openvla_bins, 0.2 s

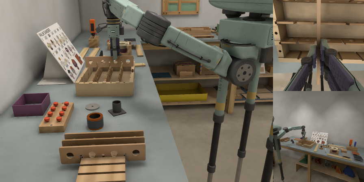R -102 -171 1206, 2 93 38, 0 -38 93, 5. Base. Camera 455, -1 -93 -38

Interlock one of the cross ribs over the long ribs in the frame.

125 114 163 127 129 129 0 128 128 128
